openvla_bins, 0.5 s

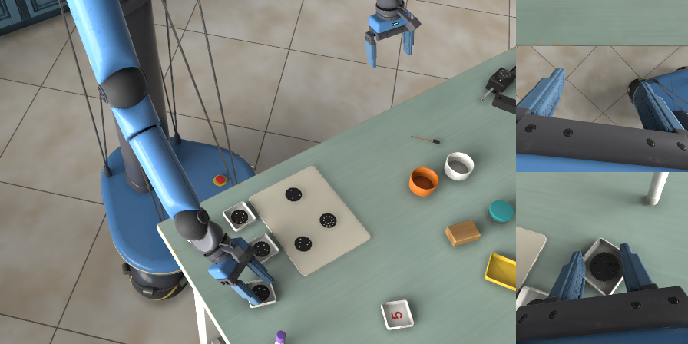R 6 261 1423, 65 69 32, -50 70 -50, 48. L 345 -306 1676, 14 71 69, -93 34 -16, 94. Base. Camera 1342, 3 -57 -82

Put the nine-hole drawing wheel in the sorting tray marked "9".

128 132 136 128 128 128 138 128 128 128 128 128 128 255 128 128 128
